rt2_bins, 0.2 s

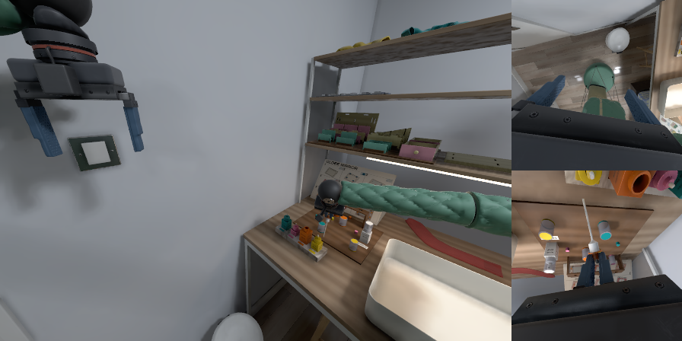R 693 -531 159, 38 -41 -83, 73 68 0, 9. L 498 152 563, 0 0 -100, 0 -100 0, 110. Base. Camera 150 -28 626, 90 -26 -35, -27 -96 0

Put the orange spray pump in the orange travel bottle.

0 129 154 150 96 99 164 242 128 128 128 128 128 128 0 128 128 128
